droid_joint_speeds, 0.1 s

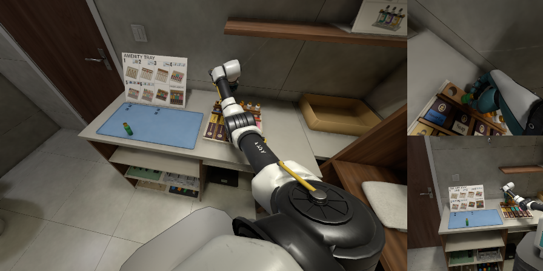R joints 62 26 43 -4 -74 25, 624 -559 110, -6 -1 -100, 70 -71 -3, 11, tips 15 32 125, 22 59 124, 3 59 123, -10 40 66, -22 39 59. Torso joints 332. Base. Head -32 47. Camera 83 -46 579, 55 -36 -76, -52 -85 2

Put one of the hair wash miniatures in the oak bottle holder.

[-0.05, 0.01, -0.11, 0.02, 0.15, 0.01, 1.00, -0.007, -0.049, 0.002, 0.000, 0.000, 0.000, 0.000, 0.000, 0.000, 0.000, 0.000, 0.000, 0.000, 0.000, 0.000, 0.000, 0.000, 0.000, 0.00, 0.00, 0.00]
